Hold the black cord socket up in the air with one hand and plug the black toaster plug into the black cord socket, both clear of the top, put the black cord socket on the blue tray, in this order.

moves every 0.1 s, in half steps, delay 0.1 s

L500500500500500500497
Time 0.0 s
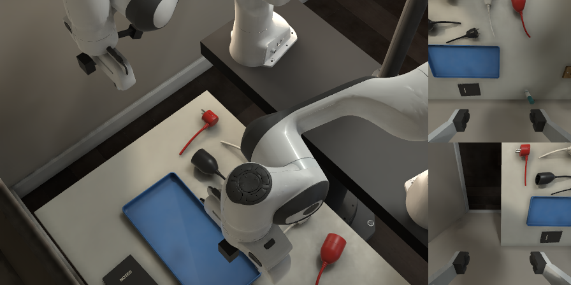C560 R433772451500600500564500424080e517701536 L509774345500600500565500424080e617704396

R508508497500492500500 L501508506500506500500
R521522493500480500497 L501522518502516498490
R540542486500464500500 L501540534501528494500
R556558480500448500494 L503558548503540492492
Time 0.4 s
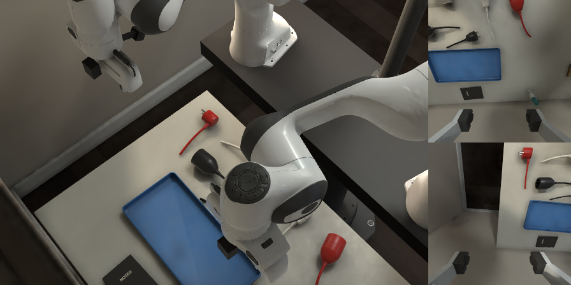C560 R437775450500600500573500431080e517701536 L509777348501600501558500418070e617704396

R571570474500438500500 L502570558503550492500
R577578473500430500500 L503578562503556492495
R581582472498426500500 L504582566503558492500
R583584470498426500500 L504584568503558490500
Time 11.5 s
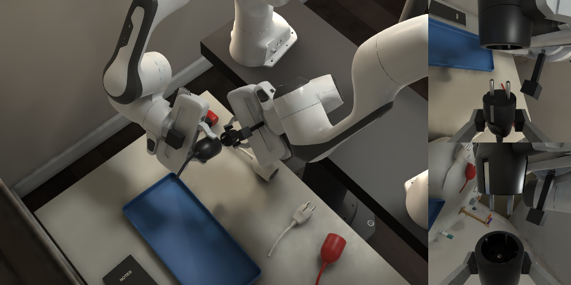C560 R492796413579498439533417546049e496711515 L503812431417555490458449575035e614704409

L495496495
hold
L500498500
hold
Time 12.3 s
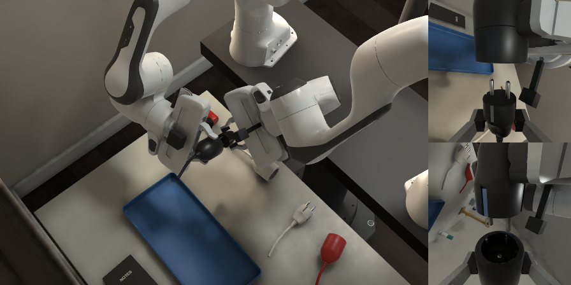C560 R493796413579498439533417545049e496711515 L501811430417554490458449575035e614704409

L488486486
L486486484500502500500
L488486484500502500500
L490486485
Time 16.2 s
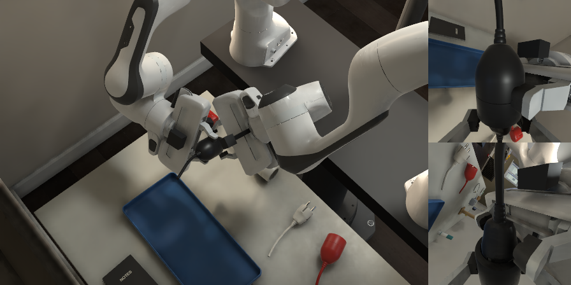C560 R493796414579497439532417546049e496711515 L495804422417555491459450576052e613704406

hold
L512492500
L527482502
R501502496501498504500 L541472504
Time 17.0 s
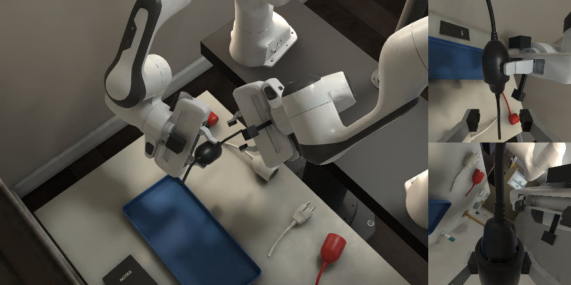C560 R492798411582509443540420545049e496711514 L508796423417555492459449576052e627701410

R487534455516480554500 L547480501498500500521
R485534450519480560500 L542484500
R485536452517480560500 L543484502500500498505
R483538450517478560500 L540484500
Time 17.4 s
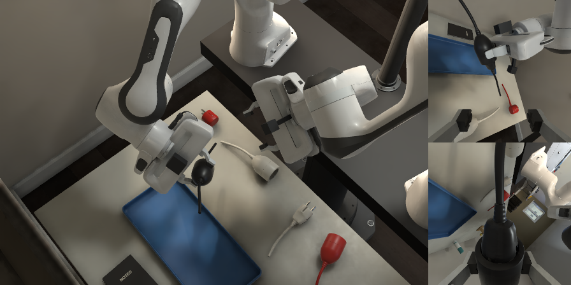C560 R489806401577548459563436544049e497713509 L518792423416554491459450576078e640700414

R481542450517478562500 L536486501
R480548448517480562500 L530490500
R483554450517480560500 L526490500
R481560450517478560500 L520492501
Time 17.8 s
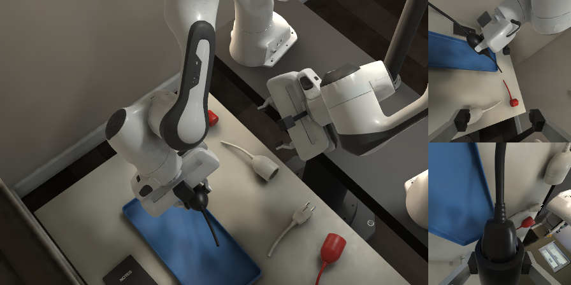C560 R484816390552583479579463550049e499718499 L526789424417555491459450576078e651701417

R481562452517478560500 L518494501
R484564456514482557500 L516492500
R487566464511484547500 L514494500
R490564473509488533500 L508496501
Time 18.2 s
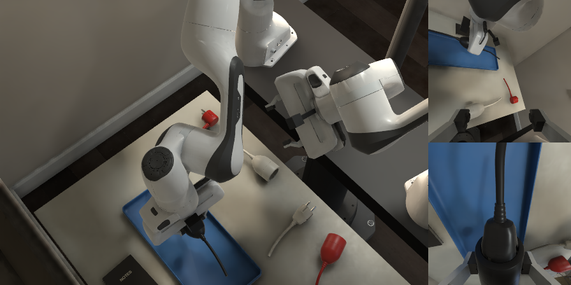C560 R480830379514599496580491559049e504727486 L530787424417555491459450576078e656703419

R493562483505494521500 L504498499
R497552494502496512500
R500540500
R496526503 L500500500
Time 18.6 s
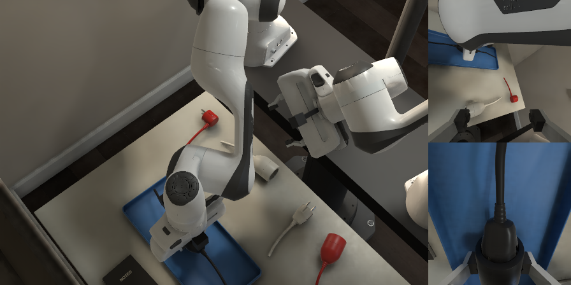C560 R479842376501600499577500563049e507736479 L531786424417555491459450576078e658703420

R498516502
hold
hold
R500504500500500500521
hold
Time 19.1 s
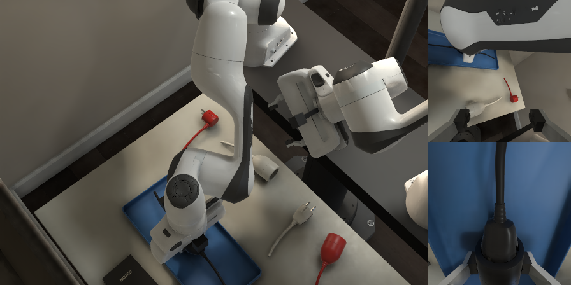C560 R479845376500600499577500563049e507737477 L531786424417555491459450576078e658703420

hold
hold
hold
hold
R500496500
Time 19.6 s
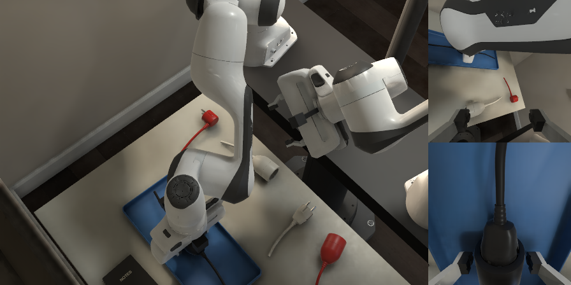C560 R479845376500600499577500563070e507738477 L531786424417555491459450576078e658703420

R500480502
R500456500500500500505e510480511
R500428500 L500500500
R502410500502500500508
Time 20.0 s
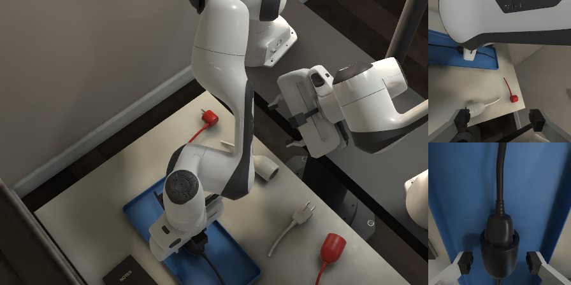C560 R479839376500600499577500563070e508735479 L531786424417555491459450576078e658703419

R500402500
R500406498
R500424500500500500500
R500448500
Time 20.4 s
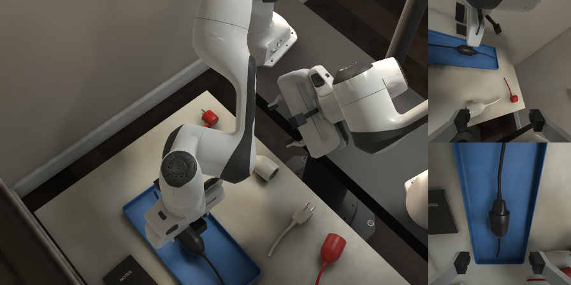C560 R479818376500600499578500563078e509727485 L531786424417555491459450576078e658703419

R500476500
R500492500
hold
hold
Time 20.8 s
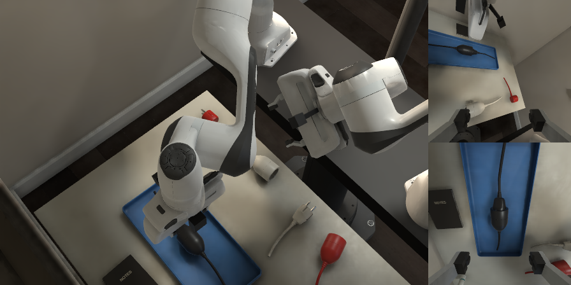C560 R479813376501600500578500563078e509725487 L531786424417555491459450576078e658703419

hold
hold
hold
hold
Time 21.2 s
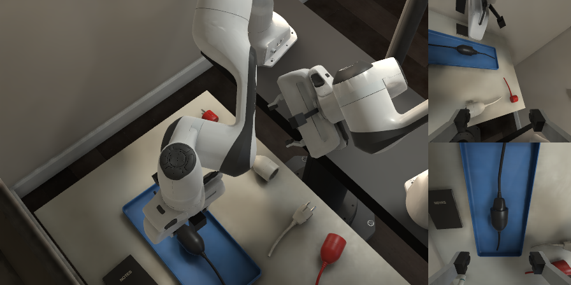C560 R479813376501600500578500563078e509725487 L531786424417555491459450576078e658703419

hold
hold
hold
hold
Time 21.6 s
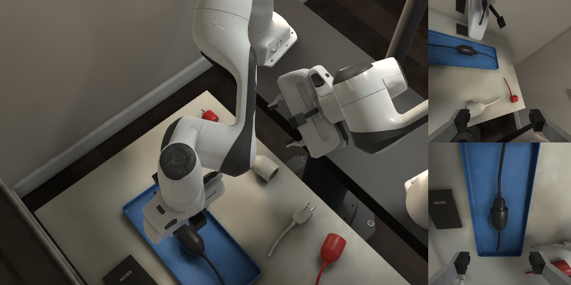C560 R479813376501600500577500563078e509725487 L531786424417555491459450576078e658703419

done
